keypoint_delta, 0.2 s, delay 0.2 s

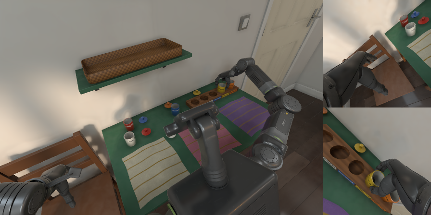R 367 603 860, 0 100 0, -63 0 78, 47, tips 16 17 124, 24 78 125, 6 79 125, -10 42 56, -22 42 51. L -356 493 190, 0 100 0, 48 0 -88, 96, tips 15 12 123, 21 -106 124, 4 -106 125, -13 -107 122, -28 -104 102. Base. Camera 1416, -7 66 75, 100 10 0

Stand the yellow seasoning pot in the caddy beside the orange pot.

R501500500502500496496500503t500499500i500501500m500501500r500500500l501500500 L500500499500499501500499501 B500500500
